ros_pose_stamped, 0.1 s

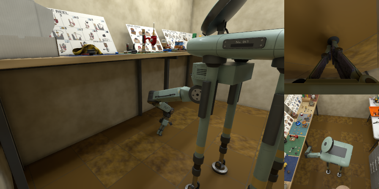R 680 -99 23, 8 45 -89, -85 50 17, 1. Base. Camera -223 732 802, 78 -55 -30, -58 -81 -2
pose: {position: {x: 0.6797, y: -0.0992, z: 0.0232}, orientation: {x: -0.466, y: 0.853, z: 0.182, w: 0.149}}
gripper: {position: 0.0006}
base: {forward: 0.0000, left: 0.0000, turn_left: 0.000}

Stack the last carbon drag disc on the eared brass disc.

pose: {position: {x: 0.6758, y: -0.1277, z: 0.0212}, orientation: {x: -0.466, y: 0.854, z: 0.180, w: 0.147}}
gripper: {position: 0.0050}
base: {forward: 0.0000, left: -0.0001, turn_left: 0.000}
